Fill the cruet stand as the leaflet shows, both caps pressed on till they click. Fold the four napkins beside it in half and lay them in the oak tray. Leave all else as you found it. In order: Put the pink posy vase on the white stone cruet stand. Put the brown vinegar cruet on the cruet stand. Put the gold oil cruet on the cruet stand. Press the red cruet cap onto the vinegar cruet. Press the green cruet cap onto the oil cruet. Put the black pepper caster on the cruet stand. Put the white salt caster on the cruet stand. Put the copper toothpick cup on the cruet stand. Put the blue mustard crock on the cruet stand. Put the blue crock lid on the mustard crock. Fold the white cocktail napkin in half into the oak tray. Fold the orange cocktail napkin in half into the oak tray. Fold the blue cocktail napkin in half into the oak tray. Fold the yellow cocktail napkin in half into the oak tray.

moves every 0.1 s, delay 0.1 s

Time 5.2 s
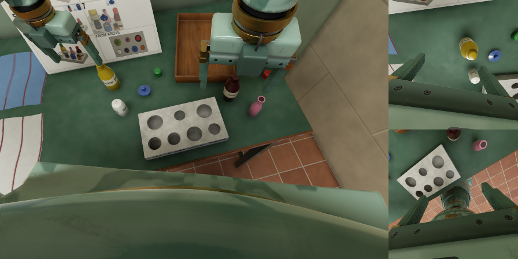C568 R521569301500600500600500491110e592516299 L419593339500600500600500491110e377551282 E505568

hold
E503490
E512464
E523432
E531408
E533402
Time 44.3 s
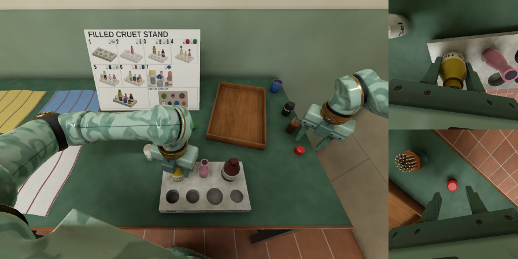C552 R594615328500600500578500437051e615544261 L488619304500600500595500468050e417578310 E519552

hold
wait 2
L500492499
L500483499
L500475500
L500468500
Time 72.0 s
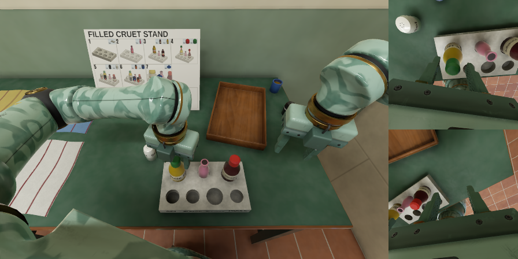C552 R561589303500600500594500466055e618529259 L488603304500600500595500468052e419566317 E519552

R533504504500505500500 L500484500
R542506505500507500500 L501480500
R546507505500508500500 L502479502
R546507505500508500500 L504481506e505486506
R546506505500507499500 L508487515e508493504
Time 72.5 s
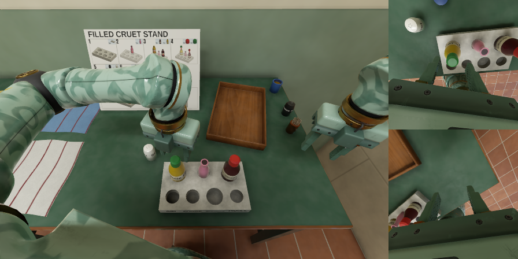C552 R583593306499600500589501455055e625531248 L489593306500600500595500468052e421557321 E519552

R546506505500507499500 L512492523e510498504
R546507506500508499500 L515496527
R545507506500508500500 L517498529
R545506506500507500500 L517498530501501500500
R545506505500507499500 L517499529e517505501
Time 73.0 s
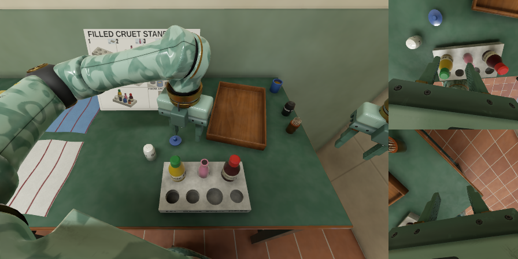C552 R609596309499600500582501442055e629533241 L497590321499600499594500467052e428556323 E519552

R545506505500507499500 L516502529501504499500e517507500
R546507506500508499500 L516504530501507499503e516503501
R546507506500508499500 L516506530501509500500
R544506505500507499500 L516507529500510500500
R545506505500507499500 L515507529500511500500
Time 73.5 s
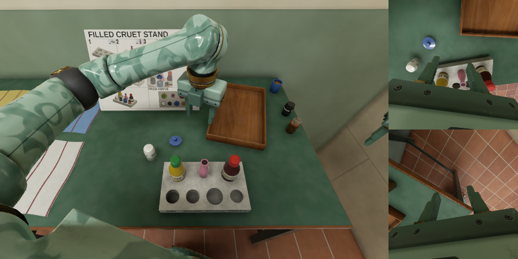C552 R635600313499600500572500431055e628535242 L506593337500600499589500455055e438559324 E519552

R542507506500507499500 L514507527501510500500e519504500
R531506504500505499500e492496516 L511505519501507499500e514501500
R517503503500503499500e490478516 L507502512501505499500e509502499
R509497502501502499500e491476513 L503501507
R505497500e495486505
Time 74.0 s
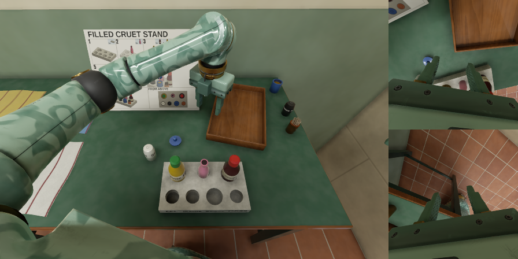C552 R649603315500600500566500425055e624532249 L511595347500600499583500444055e445560323 E519552

R502499499 L500500500501500500500
hold
hold
B500499503
B499496512
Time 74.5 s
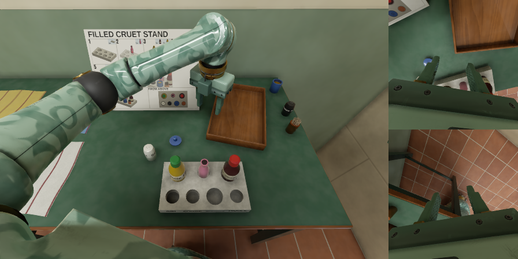C552 R650603315500600500566500425055e623529250 L511595347500600500583500444055e446560323 E519552

B497491525
L500499499 B496486538
B495482550
B494479558
B494477565
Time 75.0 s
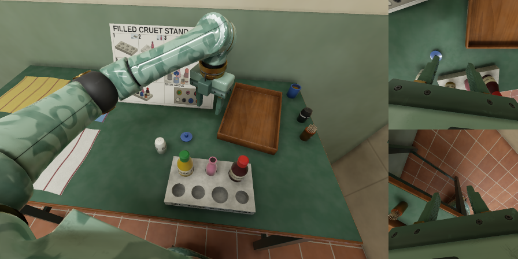C552 R650603315500600500566500425055e623529248 L511595347500600500583500444055e447560325 E519552

B494475570
B494473573
B493474573
B493474571
B494476565
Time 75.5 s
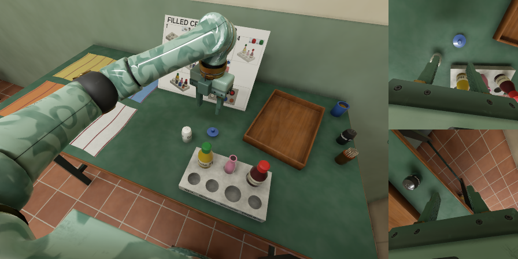C552 R650603315500600500566500425055e623529248 L511595347500600500583500444055e448560326 E519552

B495479558
B496482551
B496487539
B497491527
B499495513
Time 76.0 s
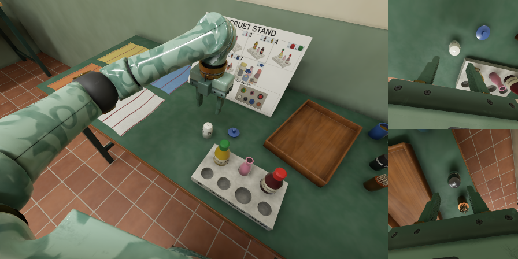C552 R650603315500600500566500425055e623529250 L511595347500600500583500444055e446560324 E519552

hold
hold
hold
hold
hold
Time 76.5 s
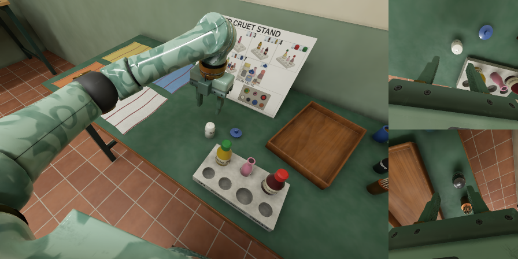C552 R650603315500600500566500425055e623529251 L511595347500600500583500444055e446560323 E519552

E499501
E489502
E464504
E433508
E406511
E395512
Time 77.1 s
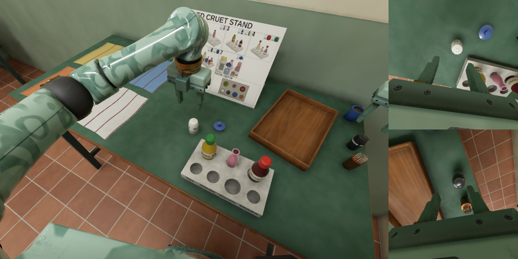C553 R632602340500600500578500438055e618528273 L490595348500600500592500460055e430560312 E509553

E404511
E432508
hold
hold
hold
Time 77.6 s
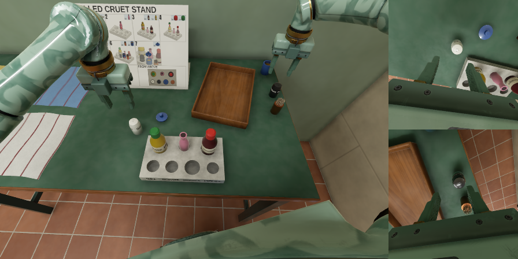C556 R579601384500600500597500474055e592527316 L445594335500600500600500499055e404559279 E486556

hold
hold
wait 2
R501501499500503500500
R503504498500506500500
R506507498500510500500e505508498
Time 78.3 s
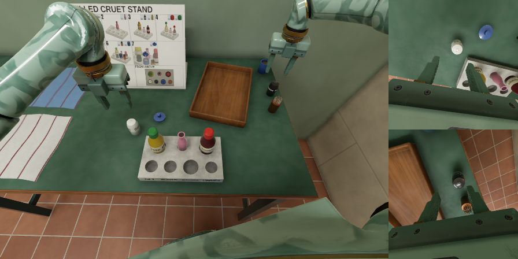C556 R577602385500600500596500472055e591527317 L444594334500600500600500500055e403559278 E485556

R507509498501513500500e507510498
R507512497501513500500
R506514497500511500500
R504517498500506500500
R501519500500502500500
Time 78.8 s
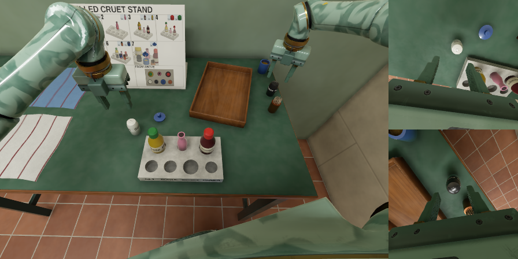C556 R581609384500600500588500452055e593532317 L444594334500600500600500500055e403559278 E485556

R500520499
R500520499
R500516499
R500510499
R500505499
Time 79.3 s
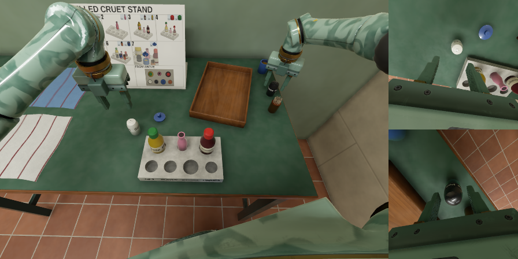C556 R581619384500600500587500451055e591538317 L444594334500600500600500500055e403559278 E485556

hold
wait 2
R500499500500500500493
hold
R500499499500500500493
R500499499500500500493
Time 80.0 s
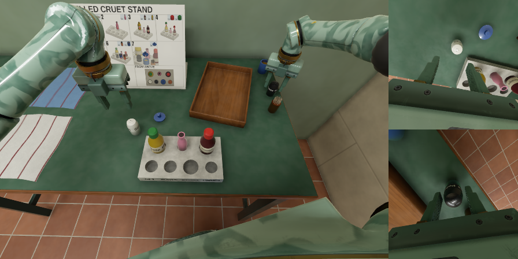C556 R581620384500600500587500452048e591539318 L444594334500600500600500500055e403559278 E485556

R500499500500500500493
R500500500500500500493
R500500499500500500493
hold
hold
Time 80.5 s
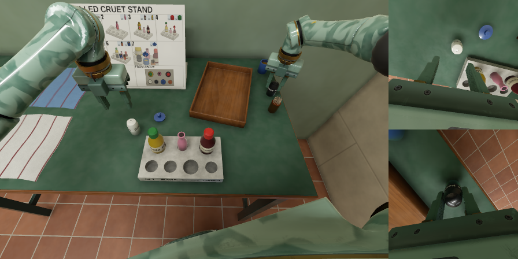C556 R581620384500600500587500452035e591539318 L444594334500600500600500500055e403559278 E485556

R500500499500500500493
R500500499500500500504
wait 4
R500493499
R499485499
R499475499
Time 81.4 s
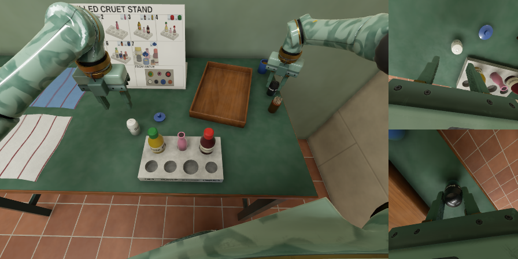C556 R581617384500600500587500451035e592537317 L444594334500600500600500500055e403559278 E485556

R498469497
R492469492500499500500
R486472486500497500500
R478475479500495500500
R473479474500494500500
